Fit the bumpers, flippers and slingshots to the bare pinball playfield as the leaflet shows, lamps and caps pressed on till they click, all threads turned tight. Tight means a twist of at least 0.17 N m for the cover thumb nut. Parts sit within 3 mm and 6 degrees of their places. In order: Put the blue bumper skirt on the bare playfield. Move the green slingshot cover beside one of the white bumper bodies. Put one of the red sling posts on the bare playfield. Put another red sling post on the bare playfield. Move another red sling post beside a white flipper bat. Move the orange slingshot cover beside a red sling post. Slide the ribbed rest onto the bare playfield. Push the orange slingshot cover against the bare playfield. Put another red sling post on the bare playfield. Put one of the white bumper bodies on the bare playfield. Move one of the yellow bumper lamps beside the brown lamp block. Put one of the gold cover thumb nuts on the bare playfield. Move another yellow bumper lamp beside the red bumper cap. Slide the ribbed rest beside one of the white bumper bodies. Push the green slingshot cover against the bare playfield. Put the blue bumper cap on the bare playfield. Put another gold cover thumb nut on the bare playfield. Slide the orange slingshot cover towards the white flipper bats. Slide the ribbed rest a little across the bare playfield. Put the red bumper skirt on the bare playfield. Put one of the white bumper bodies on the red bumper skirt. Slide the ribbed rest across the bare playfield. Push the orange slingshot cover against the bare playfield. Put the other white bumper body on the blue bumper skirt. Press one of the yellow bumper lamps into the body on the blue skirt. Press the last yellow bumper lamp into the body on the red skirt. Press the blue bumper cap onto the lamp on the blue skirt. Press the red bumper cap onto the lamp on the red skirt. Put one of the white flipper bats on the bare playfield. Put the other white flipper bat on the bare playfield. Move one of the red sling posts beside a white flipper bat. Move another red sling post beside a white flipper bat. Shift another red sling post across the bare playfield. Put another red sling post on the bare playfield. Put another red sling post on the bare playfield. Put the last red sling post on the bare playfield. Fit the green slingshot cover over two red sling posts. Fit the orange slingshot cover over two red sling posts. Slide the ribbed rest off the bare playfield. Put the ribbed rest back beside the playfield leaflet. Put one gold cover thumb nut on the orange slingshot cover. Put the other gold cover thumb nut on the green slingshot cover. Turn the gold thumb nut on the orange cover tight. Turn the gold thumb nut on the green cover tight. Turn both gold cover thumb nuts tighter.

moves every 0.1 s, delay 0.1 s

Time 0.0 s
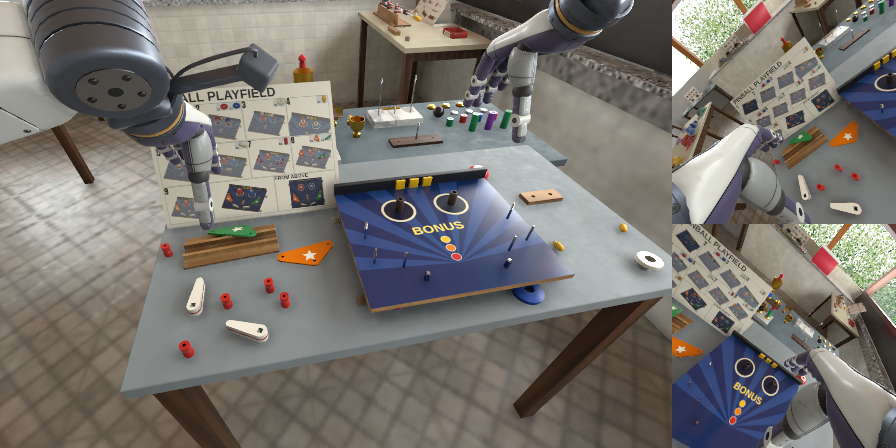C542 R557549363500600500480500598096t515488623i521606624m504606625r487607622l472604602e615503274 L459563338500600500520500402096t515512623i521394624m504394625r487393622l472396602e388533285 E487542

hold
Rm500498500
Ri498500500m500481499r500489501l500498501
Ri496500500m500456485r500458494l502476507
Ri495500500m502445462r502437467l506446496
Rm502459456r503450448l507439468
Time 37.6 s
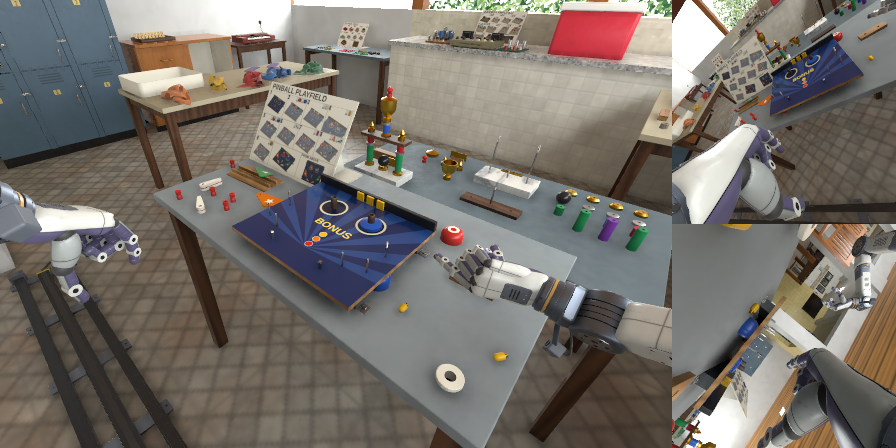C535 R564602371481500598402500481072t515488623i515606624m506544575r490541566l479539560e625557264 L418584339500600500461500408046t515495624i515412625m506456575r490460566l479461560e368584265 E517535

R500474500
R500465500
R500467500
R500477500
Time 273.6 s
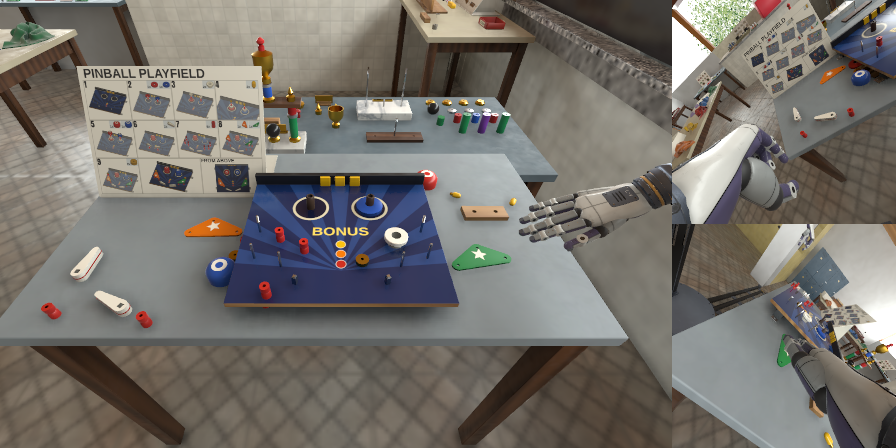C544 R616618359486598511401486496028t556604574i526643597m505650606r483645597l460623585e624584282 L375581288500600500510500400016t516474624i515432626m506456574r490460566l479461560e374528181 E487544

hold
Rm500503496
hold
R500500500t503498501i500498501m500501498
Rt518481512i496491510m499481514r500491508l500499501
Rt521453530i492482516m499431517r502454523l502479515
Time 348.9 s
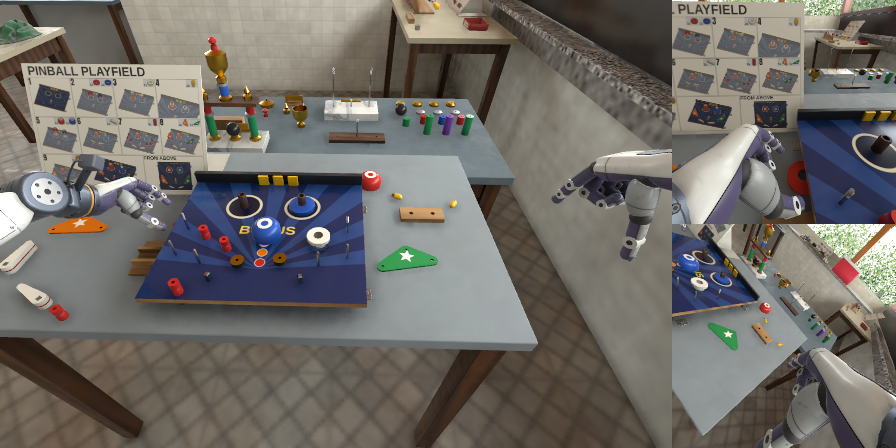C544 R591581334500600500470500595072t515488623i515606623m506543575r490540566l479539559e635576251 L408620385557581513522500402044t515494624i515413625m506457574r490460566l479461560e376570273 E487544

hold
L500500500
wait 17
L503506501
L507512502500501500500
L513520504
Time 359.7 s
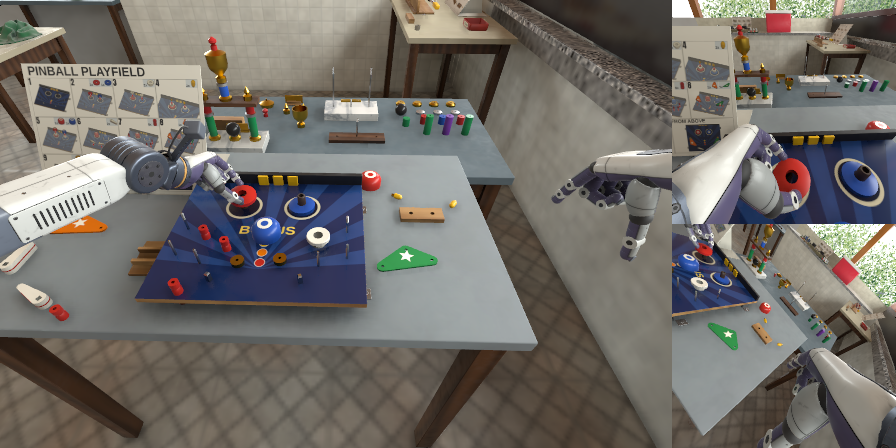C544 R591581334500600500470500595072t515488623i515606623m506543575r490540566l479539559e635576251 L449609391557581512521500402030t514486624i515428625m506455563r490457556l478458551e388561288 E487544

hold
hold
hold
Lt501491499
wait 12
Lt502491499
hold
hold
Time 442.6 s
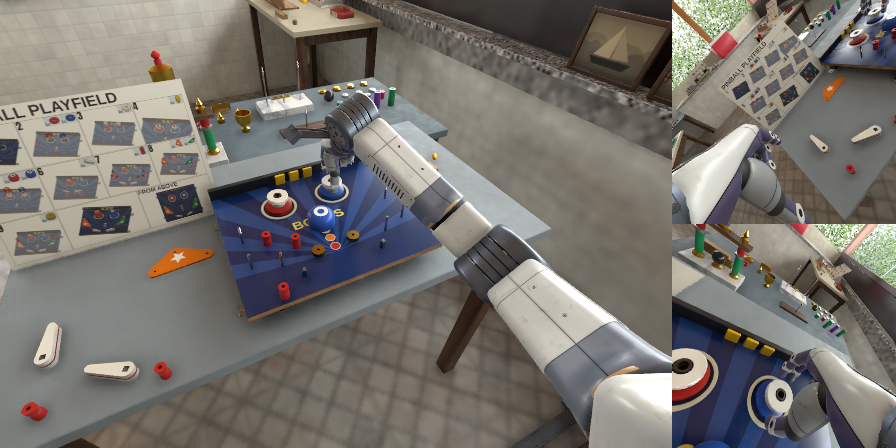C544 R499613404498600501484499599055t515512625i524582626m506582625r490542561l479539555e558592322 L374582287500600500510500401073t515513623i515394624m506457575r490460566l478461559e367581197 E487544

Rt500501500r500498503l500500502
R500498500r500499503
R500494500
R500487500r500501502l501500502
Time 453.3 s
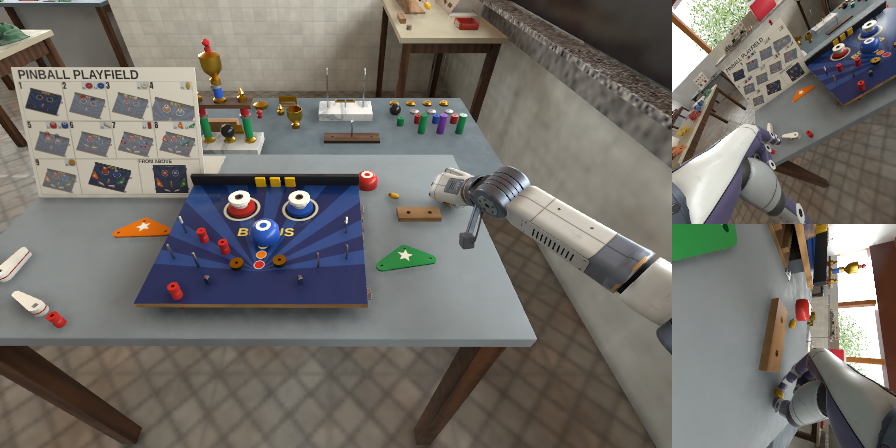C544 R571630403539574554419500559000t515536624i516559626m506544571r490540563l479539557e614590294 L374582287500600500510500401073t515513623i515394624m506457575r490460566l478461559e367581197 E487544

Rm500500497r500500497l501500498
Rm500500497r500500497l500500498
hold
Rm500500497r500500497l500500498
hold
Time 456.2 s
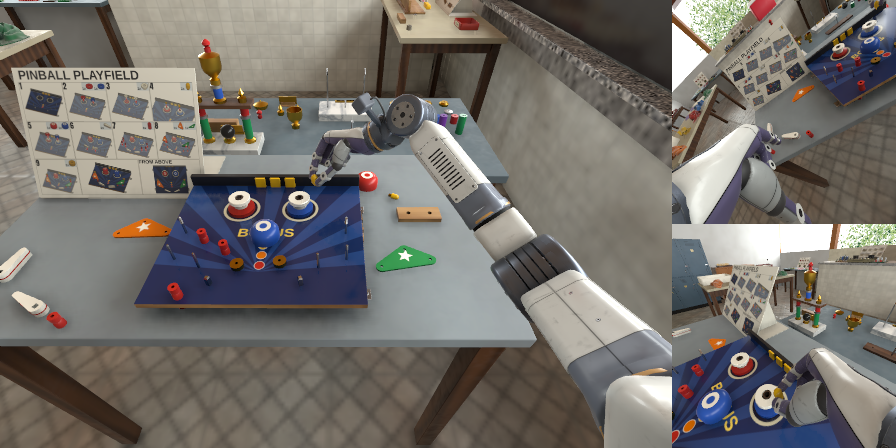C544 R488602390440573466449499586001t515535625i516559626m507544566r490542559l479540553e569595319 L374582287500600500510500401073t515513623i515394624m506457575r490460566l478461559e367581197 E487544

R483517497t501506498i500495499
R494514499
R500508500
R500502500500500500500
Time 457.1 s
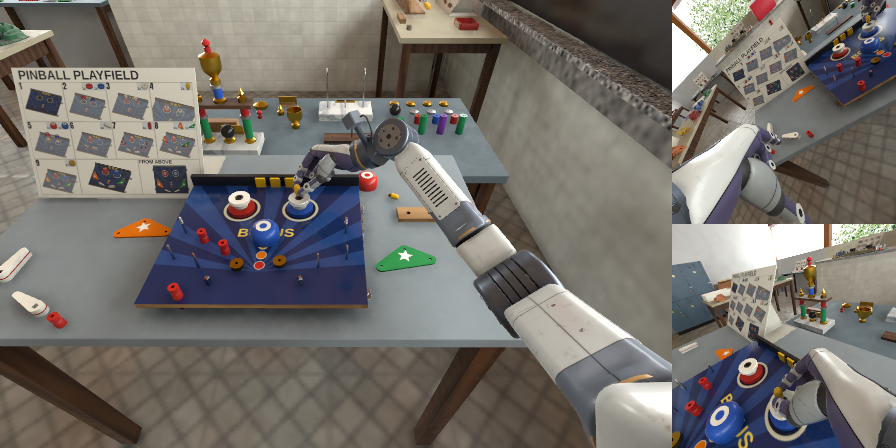C544 R483608390434569471451490587001t516536624i515560626m507544566r490542559l478540554e567601316 L374582287500600500510500401073t515513623i515394624m506457575r490460566l478461559e367581197 E487544

R502501500
R499502501
R499505500
R500507500
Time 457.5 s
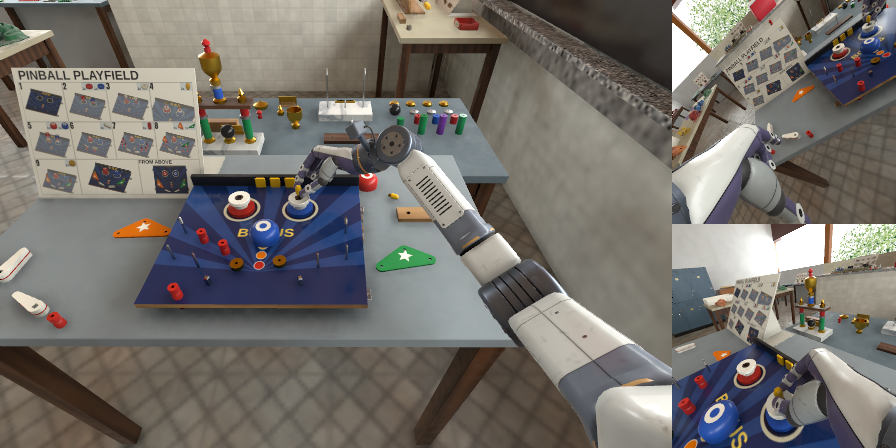C544 R483609390434570472451488587001t516536624i515560626m507544566r490542559l478540554e568602315 L374582287500600500510500401073t515513623i515394624m506457575r490460566l478461559e367581197 E487544

R501508500
R500505500
hold
Rt499505499i501493498
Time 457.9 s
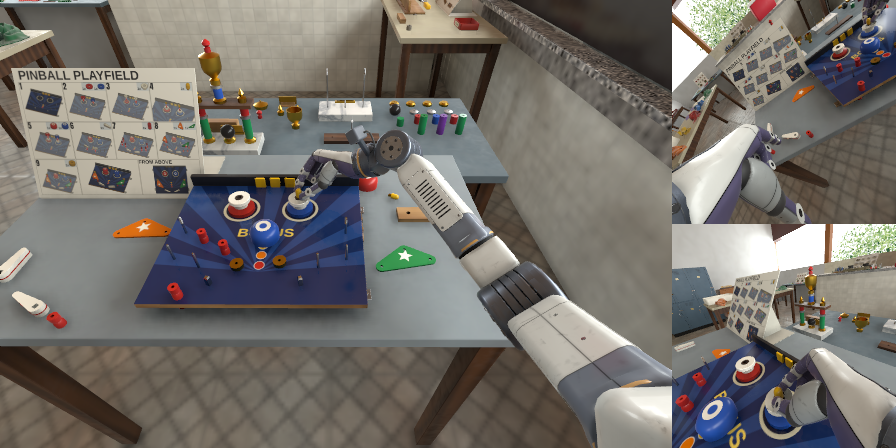C544 R483610390434570472451488587001t516536624i515560626m507544566r490542559l478540554e567603314 L374582287500600500510500401073t515513623i515394624m506457575r490460566l478461559e367581197 E487544

hold
hold
Rt500502499i501497499
Rt500500499i500501500
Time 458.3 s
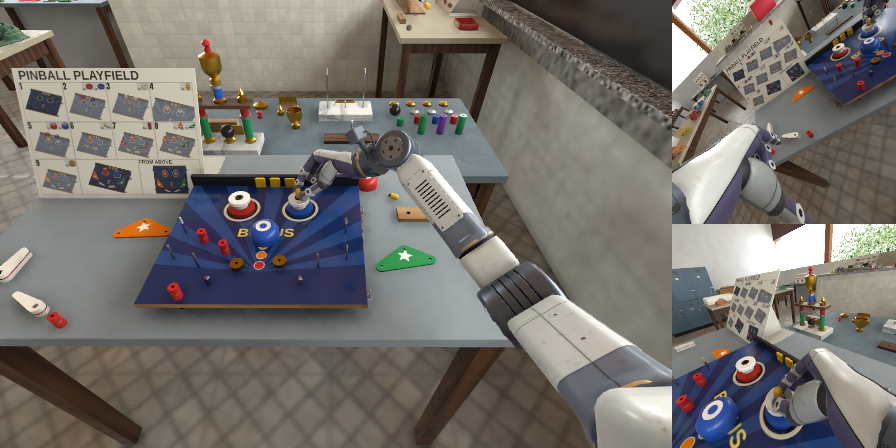C544 R483610390434570472451488587001t516536624i516561626m507544566r490542559l478540554e567603314 L374582287500600500510500401073t515513623i515394624m506457575r490460566l478461559e367581197 E487544

Rt500498500i500502500
Rt500495500i499504500
Ri499504500
hold
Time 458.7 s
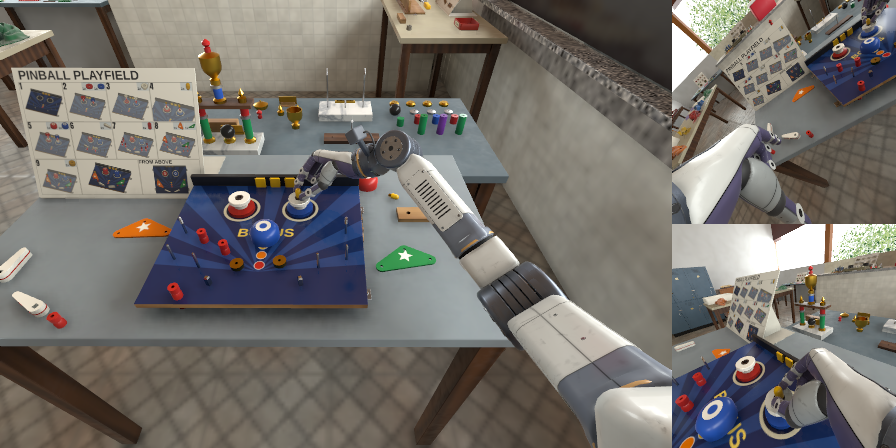C544 R483611390434570472451488587005t517534624i515565626m507544566r490542559l478540554e567603314 L374582287500600500510500401073t515513623i515394624m506457575r490460566l478461559e367581197 E487544

Rt499495501
Rt499495501
Rt499495501
Rt499495501
R500498500t499495501
R500492500t499495501
R499487500t499496501
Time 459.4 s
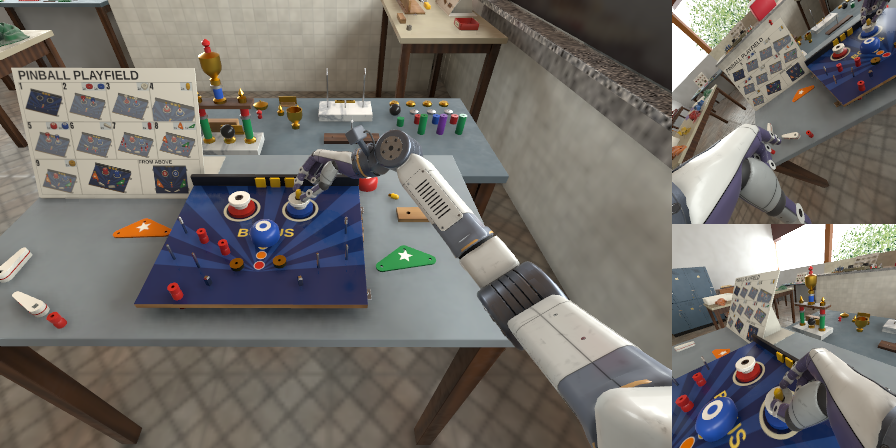C544 R483610390434570472451489587010t516530624i515566626m507544566r490542559l478540554e567603315 L374582287500600500510500401073t515513623i515394624m506457575r490460566l478461559e367581197 E487544

R498484500t499500500i500499499m500500502r500500502l500500502
R498488500t499502499m500499504
Ri500499499m500498504
R499499500t500501500i500499500m500499504r500500502l500500502
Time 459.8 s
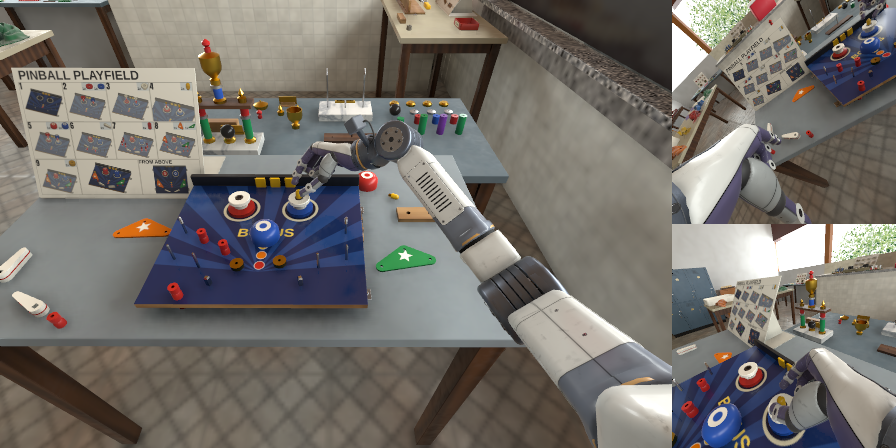C544 R483605390434570472451489587010t515529624i515565625m507543569r490542561l478540556e567601316 L374582287500600500510500401073t515513623i515394624m506457575r490460566l478461559e367581197 E487544

hold
Ri500499500r500500502
Rt500505500i501495500m499501503r500499504l501499503
Ri501495500
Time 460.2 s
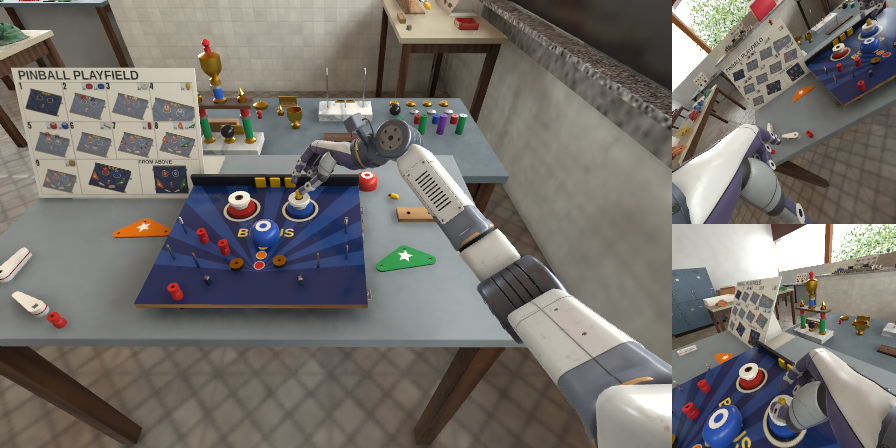C544 R483605390434570472451489587008t515530624i515564625m507542572r490541563l478540557e567601316 L374582287500600500510500401073t515513623i515394624m506457575r490460566l478461559e367581197 E487544

Rt500505500i501495500r500499502
Rt500504500i500495500
Rt500504500i500495500
Rt499504500i500495500
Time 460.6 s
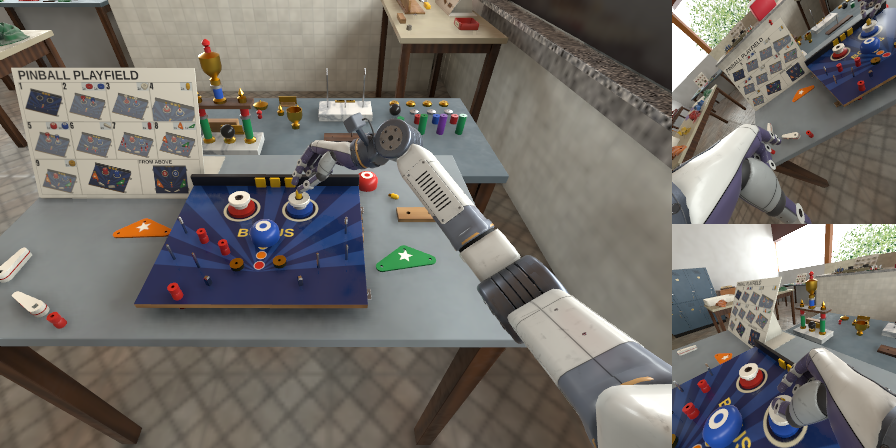C544 R483605390434570472451488587000t515536624i516558626m506543575r490540566l479539560e567601316 L374582287500600500510500401073t515513623i515394624m506457575r490460566l478461559e367581197 E487544

Rt500505500i501494500
Rt500505500
Rt500501499
Rt501509497i502489496m500500498r500500499l500500499
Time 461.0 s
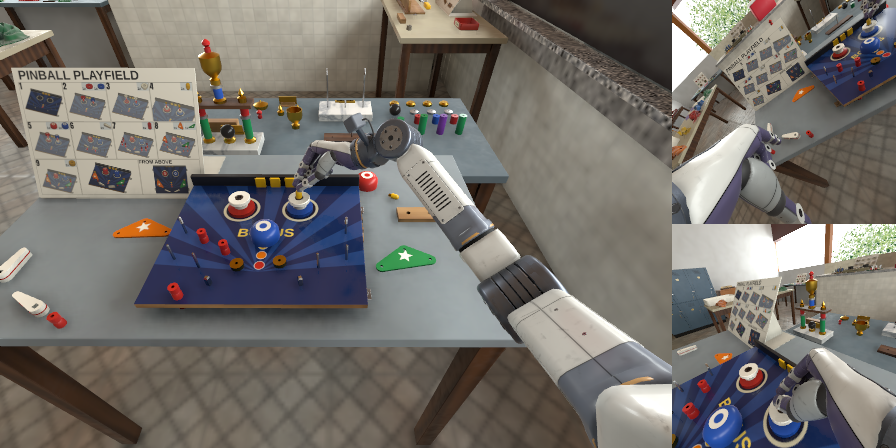C544 R483605390434570472451488587000t515540625i517553626m506543575r490540566l479539560e567601316 L374582287500600500510500401073t515513623i515394624m506457575r490460566l478461559e367581197 E487544

Rt502519493i503480492m500500497r500500497l500500497
R500502500t502521492i503479491m500500497l501500497
R500504500t501512496i501488495m500500497r500500497l501501497
R500508500t501502500i499500500m501500497r500500497l501501497
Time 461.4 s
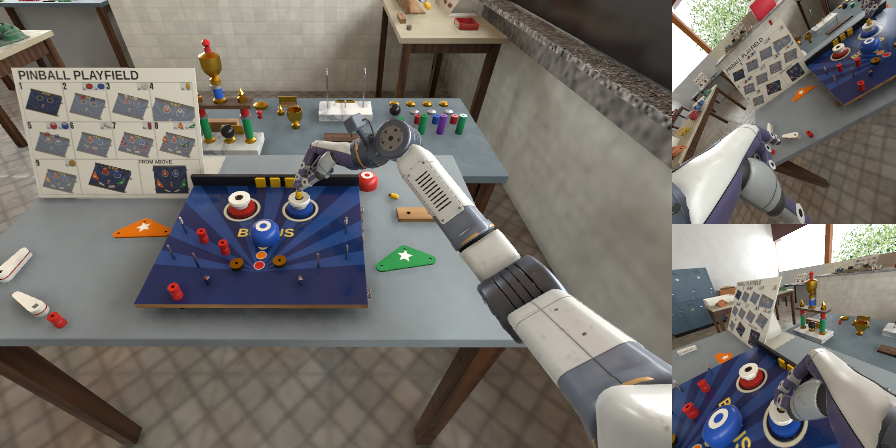C544 R483606390434570472451488587000t514541624i518550625m506543571r490540563l479539557e567601316 L374582287500600500510500401073t515513623i515394624m506457575r490460566l478461559e367581197 E487544

R500509500t501503499m501500497
R500511500t501505498i501496499r500501498l500500499
R500513500500500500500t500508497i502490497r500501500
R500515500m500500501l500500501
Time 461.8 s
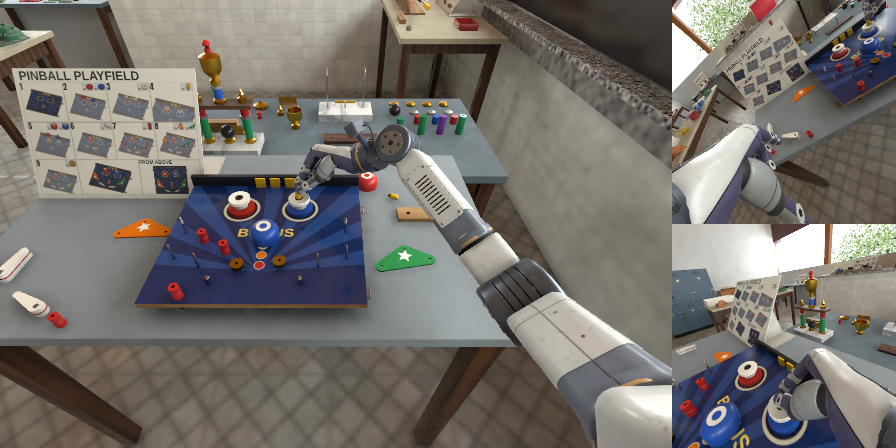C544 R483608390433569473452487587000t517542624i518551626m507543568r490541561l479540555e567602316 L374582288500600500510500401073t515513623i515394624m506457575r490460566l478461559e367581198 E487544

R499516501t499508497i501490496r500500501
Rt499510497i501489496
Rt498511496i501487495
R499514500t498512496i501487495m500500499
R499512500t498513496i501485494r500500499l500500499
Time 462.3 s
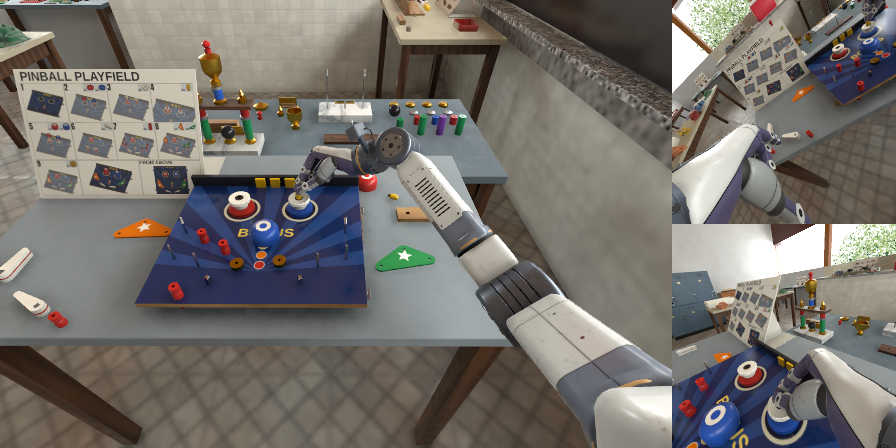C544 R483608391432569473452486587000t518542624i518551626m507543569r490541561l479540556e567603316 L374582288500600500510500401073t515513623i515394624m506457575r490460566l478461559e367581198 E487544

R499507500t498514495
R499501500t499515495i502483493
R499495500t498512496i501486495
R501490501t499509497i501490496
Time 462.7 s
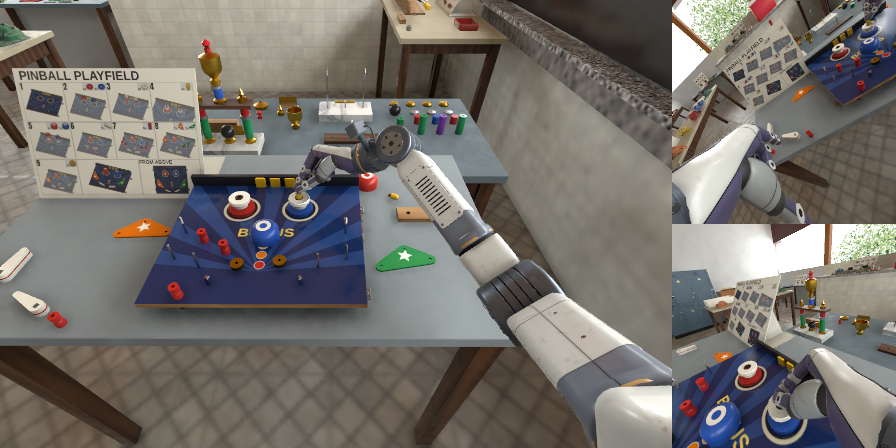C544 R483607390433569472451488587000t517542625i516552626m507543568r490541561l478540555e567602315 L374582287500600500510500401073t515513623i515394624m506457575r490460566l478461559e367581197 E487544

R512490506
R523493510t500510496i502489496r500500501l501500501e512491504
R521498509t500514495i503485495
Rt500515495i503484494r500501500l501500500
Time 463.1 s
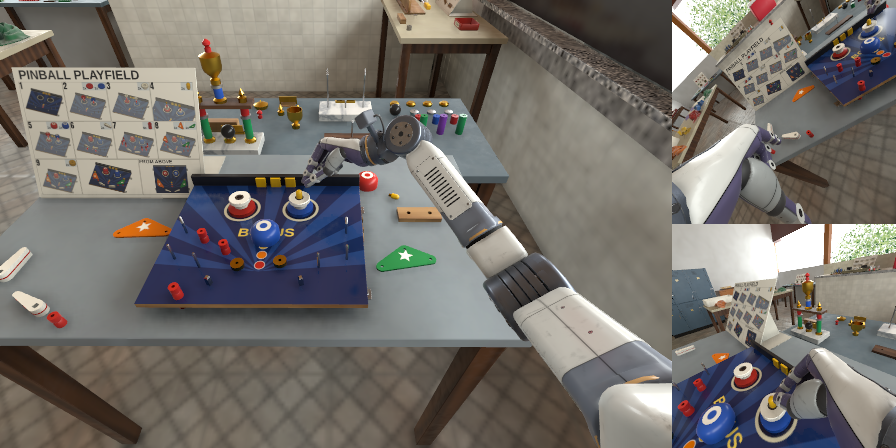C544 R489604393434569472452488587000t516543624i518553626m507543568r490541561l479540555e570599316 L374582287500600500510500401073t515513623i515394624m506457575r490460566l478461559e366581197 E487544

Rt500515494i502482493m500501499r500501499l500500499
Rt500513495i500485494
Rt500512495
Rt499511496i498488495m500500498r499501498l500501498
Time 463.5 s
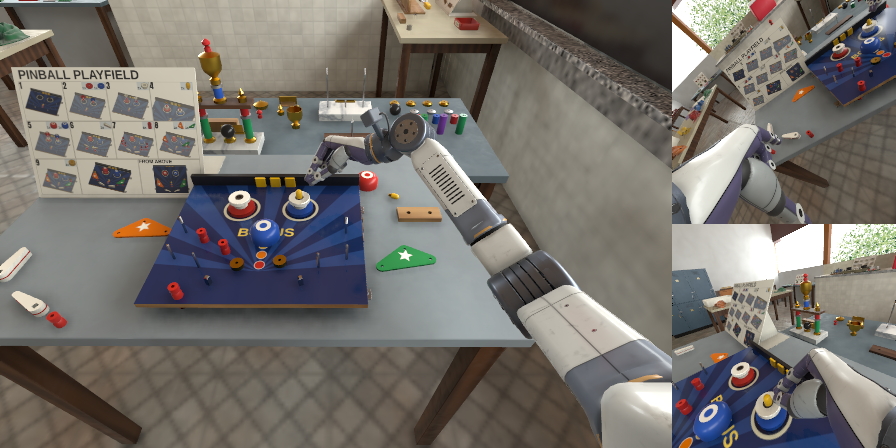C544 R489604393434570472451488587000t516543624i516552626m507544567r490542560l479540554e571599316 L374582287500600500510500401073t515513623i515394624m506457575r490460566l478461559e367581197 E487544

Rt500504498i502494498m500500497r499500497
R500500500t500503498i501496498m500500499r500500499
Ri501495498m500500501l500500501
R500498500i501496499r500500502
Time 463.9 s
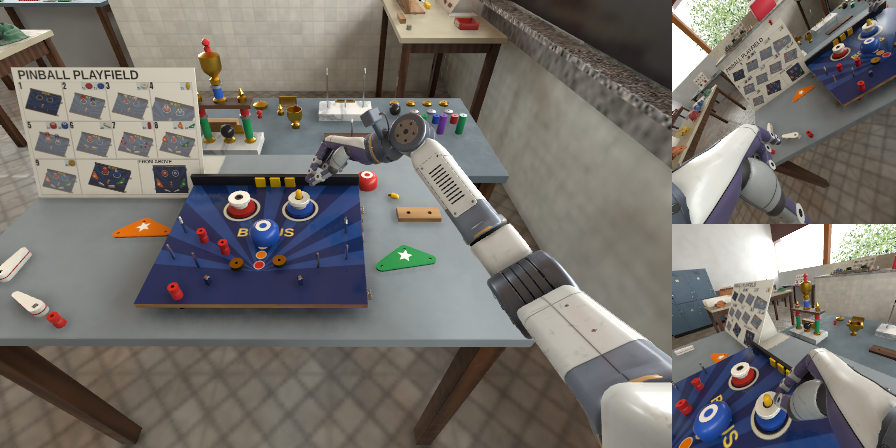C544 R489604393434569472451488587000t515542624i517553626m507544566r490542559l478541553e571599316 L374582287500600500510500401073t515513623i515394624m506457575r490460566l478461559e367581197 E487544

R501491500t500497499i500502500m500499503l501499502
R506484501500502500500t499488500i499510500m499500506r500499505l501498503
R518480504499509499500t500484500i498517501m499500507r500500504l500499502
R532483507498516498500i498512500l500500502
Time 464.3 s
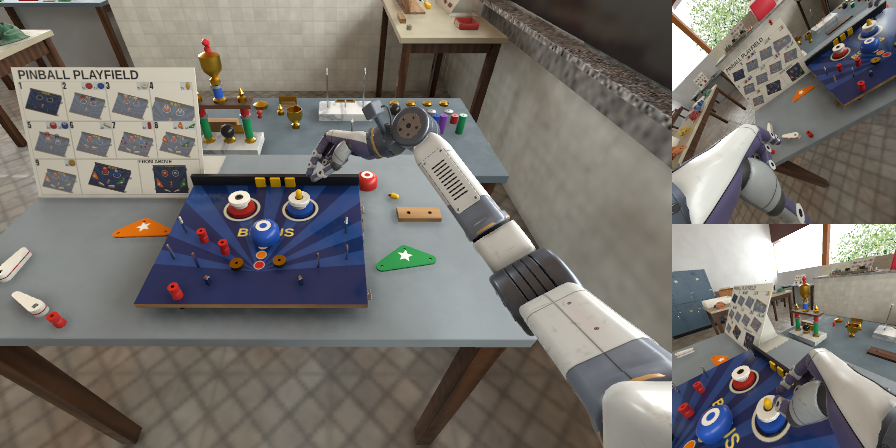C544 R494598394432570477458489590010t515529624i516565627m506544573r490541563l479539556e573598316 L374582287500600500510500401073t515513623i515394624m506457575r490460566l478461559e367581197 E487544

R545490510497523497500t500494501m500500502r500500502l500500502
R553496512497526496500l501499502
R556499513496528496500i500501500l500500502
R556500513496528496500t500501500r500499501
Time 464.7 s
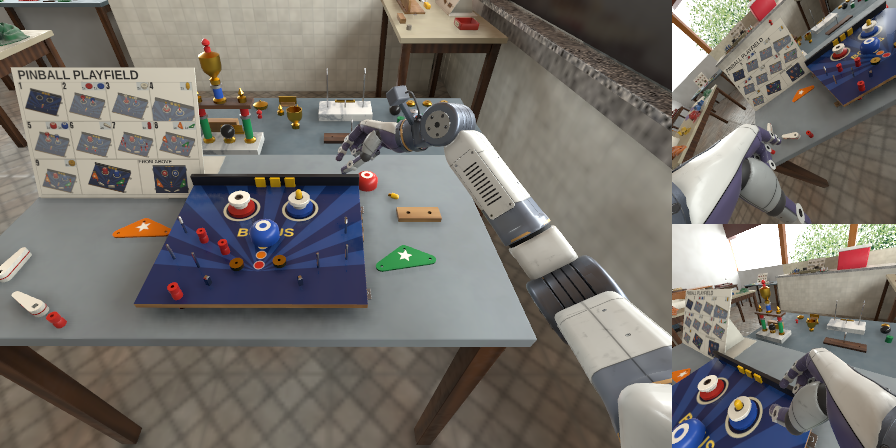C544 R511596398431572495487494599014t515526625i515567626m506544574r490541565l479539558e586597311 L374582287500600500510500401073t515513623i515394624m506457575r490460566l478461559e367581197 E487544

R555500512496528496500l500500501
R555500513497529496500
R551504511496531495500
R547511511496530495500
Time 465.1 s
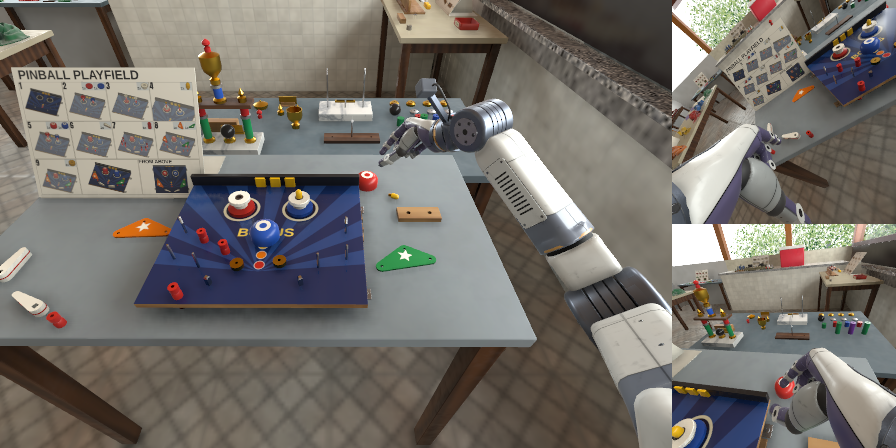C544 R533597404437576518526499597014t515527624i515567626m506544574r490540566l479539559e595597306 L374582287500600500510500401073t515513623i515394624m506457575r490460566l478461559e367581197 E487544

R540523510497523496500
R532536509498513498500
R520547505499506499500
R510549503
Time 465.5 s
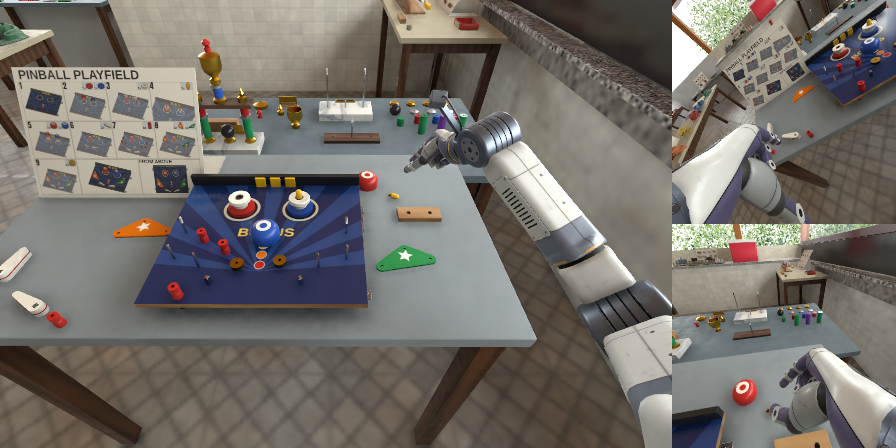C544 R546609407445579528546500589014t515527624i515567626m506544574r490540566l479539559e598600302 L374582287500600500510500401073t515513623i515394624m506457575r490460566l478461559e367581197 E487544

R502539500
R500525500
hold
R500504500
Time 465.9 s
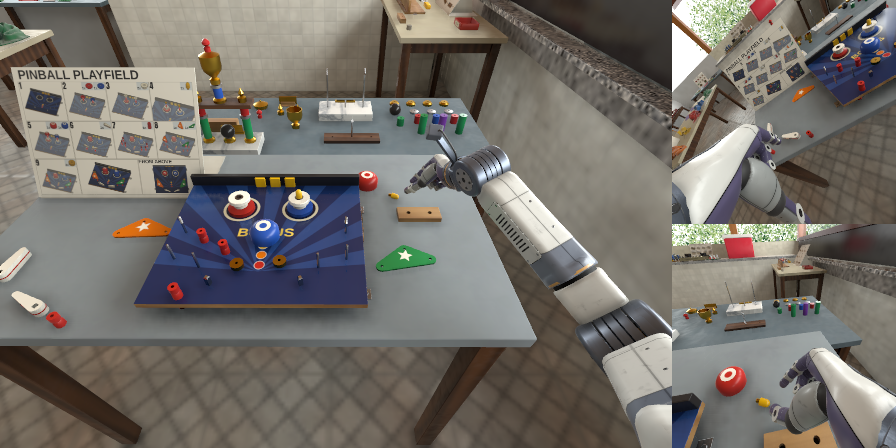C544 R547620407445579528547500588014t515527624i515567626m506544574r490540566l479539559e597604299 L374582287500600500510500401073t515513623i515394624m506457575r490460566l478461559e367581197 E487544

hold
hold
R496505502500499500500t500501500
R492511503
R486519506501499500500e491505503
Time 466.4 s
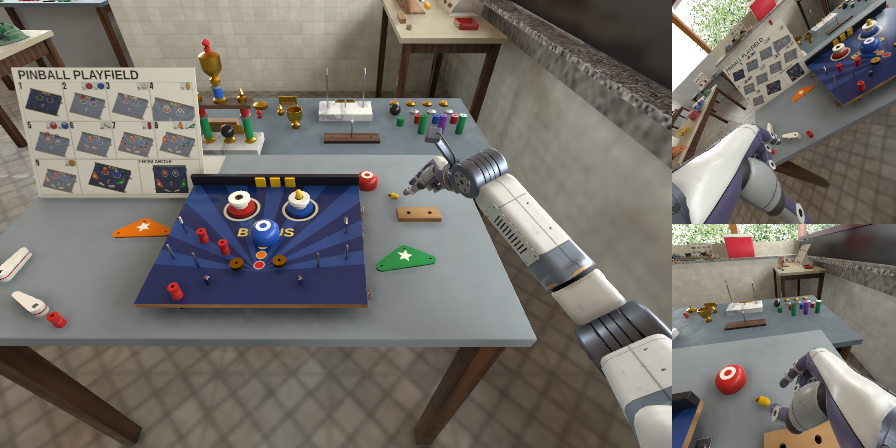C544 R545623408445579528546500589013t515527624i515567626m506544574r490540566l479539559e596605299 L374582287500600500510500401073t515513623i515394624m506457575r490460566l478461559e367581197 E487544

R484523507
R485521507
R490515505
R495507503
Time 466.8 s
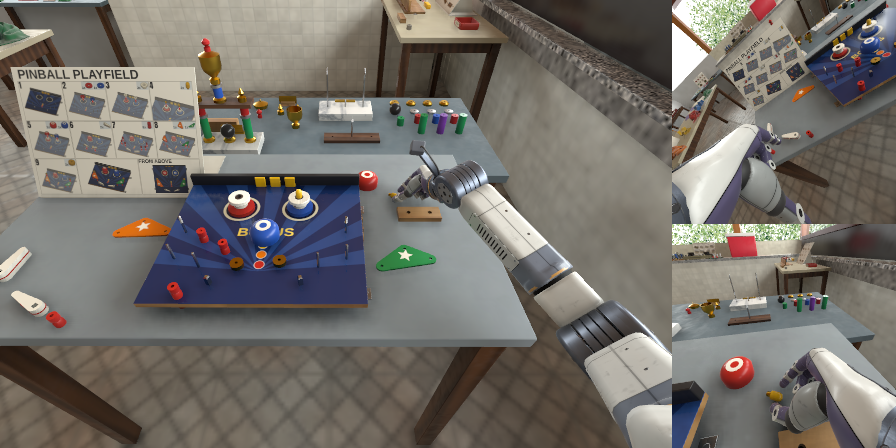C544 R540630411445578529546500589013t516528624i515567626m506544574r490540566l479539559e592607300 L374582287500600500510500401073t515513623i515394624m506457575r490460566l478461559e367581197 E487544

hold
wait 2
Rt499505500i500495500
Ri500494500
Ri500494500
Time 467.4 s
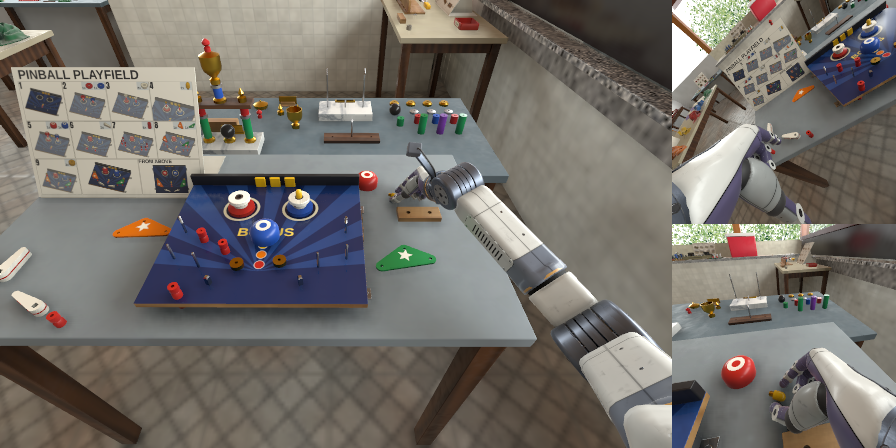C544 R540630411445578529546500589008t516530625i515564626m506544574r490540566l479539559e591607301 L374582287500600500510500401073t515513623i515394624m506457575r490460566l478461559e367581197 E487544

Rt499505500i500493500
Rt499505500i501493500
Rt499505500i501492500
Rt499502499i501495499
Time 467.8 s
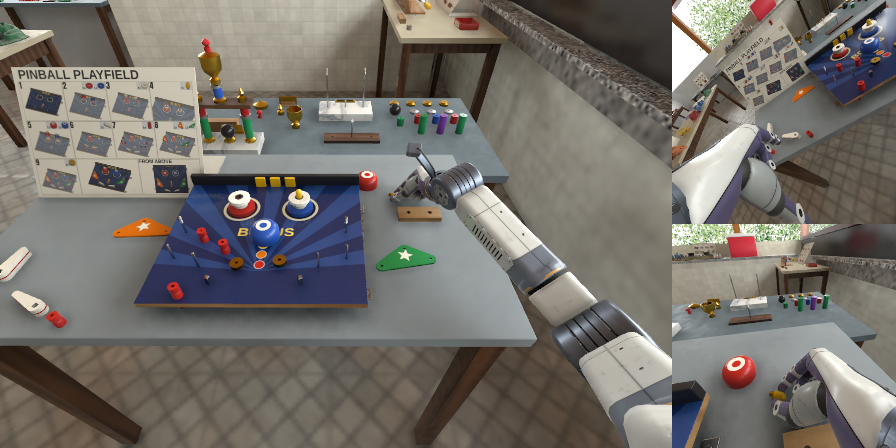C544 R540630411445578529546499589002t516534625i516559627m506544574r490540566l479539559e591607301 L374582287500600500510500401073t515513623i515394624m506457575r490460566l478461559e367581197 E487544

Rt499506498i501492497m500500499r500500499l500500499
Rt500511496i502488495m500500497r500500497l501500497
Rt501515495i502489495
Rm500500497r500500497l501501497
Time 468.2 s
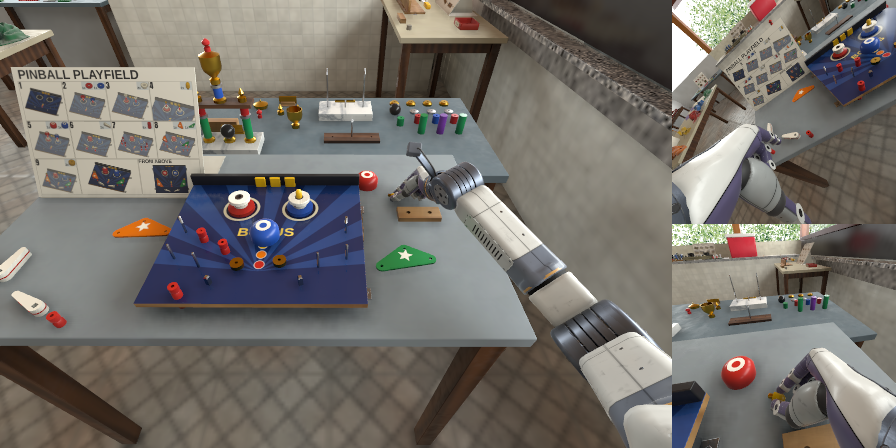C544 R540630411445578529546499589001t516534625i516556626m506544572r490540563l479539557e591607301 L374582287500600500510500401073t515513623i515394624m506457575r490460566l478461559e367581197 E487544

Rt500512496m500500497r500500497l501501497
R500502500m500500497
Rm500500497r500500497l500500498
hold
Rm500500497r500501497l500500498
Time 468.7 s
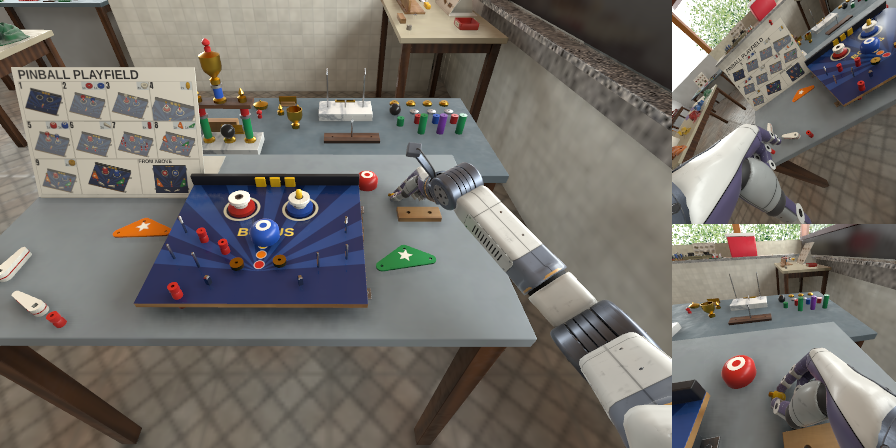C544 R540630411445578529546500589001t516534624i517557626m506544567r490540559l479540553e591607301 L374582287500600500510500401073t515513623i515394624m506457575r490460566l478461559e367581197 E487544

R500501500
R500499500m500500497l500501498
R500494500m500500497r499501499
R500487500t500510497i501489496m500501498r499501499l500501499
R499474500t501507498i500493497l500501500
